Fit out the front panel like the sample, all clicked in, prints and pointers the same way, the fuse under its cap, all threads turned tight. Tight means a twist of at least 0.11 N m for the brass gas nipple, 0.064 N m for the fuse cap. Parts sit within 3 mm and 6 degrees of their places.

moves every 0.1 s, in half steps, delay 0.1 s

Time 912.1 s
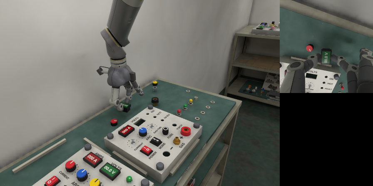C528 R478602420501600505549495587027t500473675i530610669m500523677r470605672e517474348

R530478454503594503500
R532494455504600502500e486512421
R531502453504602499500
R530508452504602499500
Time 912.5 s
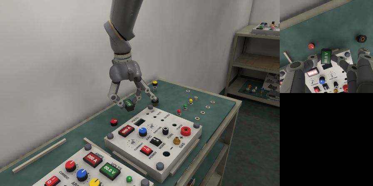C528 R484596411503600506594496535027t500473675i530607671m500523677r470602674e516471333

R530512452504602499500
R531514456503594497500
R524516464503578497500
R518516475503556497500
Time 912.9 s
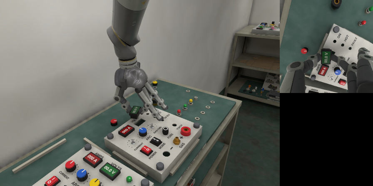C528 R491598400507600505592495461027t500473675i530607671m500523677r470602674e514478317

R510510487500530497500
R503504495499512498500
hold
hold
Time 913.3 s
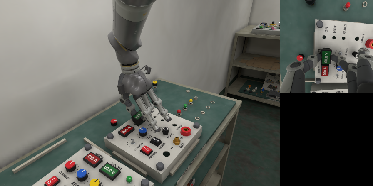C528 R493600396509599503577495436027t500473675i530607671m500523677r470602674e513482313

hold
R503502500
R503506500500500500500
R500508500
R498508501
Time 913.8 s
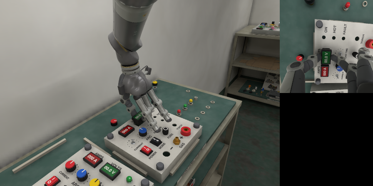C528 R494601396510599503577495436027t500473675i530607671m500523677r470602674e513482313

R499504498
R499502498
R500502500497502503500
R503502503492502506500
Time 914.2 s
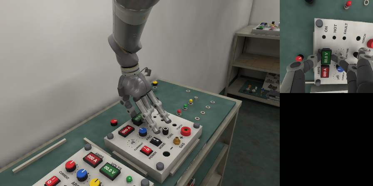C528 R493602396510599503577495436027t500473675i530607671m500523677r470602674e513483313

R504504505491500508500
R504504505492500506500
R501502502497500505500
hold
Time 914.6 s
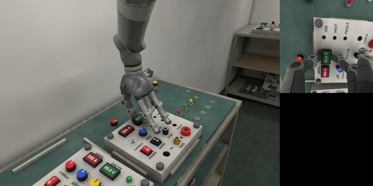C528 R494603397504600497577495436027t500473675i530607671m500523677r470602674e513481319

hold
R500504500t500509497i500501499m500486495r500505497
R501508502t500503499i500501500m500495499r500502499
R501506502t500499500i500501500m500501500r500501500
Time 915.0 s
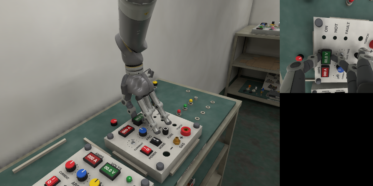C528 R494603397504600497577496436027t500473675i530606671m500523677r470602674e513481319

Rt500498500m500502500
Rt500497500m500503500r500499500
Rr500498501
Rt500498500i500504498m500502500r500504498
